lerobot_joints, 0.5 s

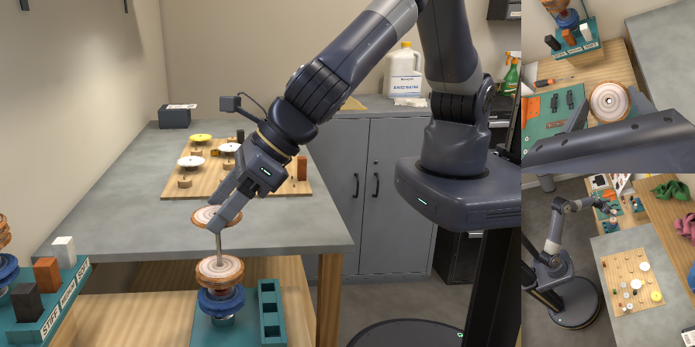R joints -36 48 70 -43 37 -111, 638 302 1032, 65 -5 -76, -6 -100 1, 73. Torso joints 566. Base. Camera 653 862 1302, -14 -92 -36, -99 15 -2
{"j1.pos": -35.7, "j2.pos": 48.1, "j3.pos": 69.9, "j4.pos": -43.4, "j5.pos": 37.1, "j6.pos": -111.4, "grip.pos": 66, "t1.pos": 566.5, "forward.pos": 0.0, "left.pos": 0.0, "turn_left.pos": 0.0}

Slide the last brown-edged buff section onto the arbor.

{"j1.pos": -35.7, "j2.pos": 53.3, "j3.pos": 71.2, "j4.pos": -50.1, "j5.pos": 32.6, "j6.pos": -103.2, "grip.pos": 57, "t1.pos": 566.5, "forward.pos": 0.0, "left.pos": 0.0, "turn_left.pos": 0.0}
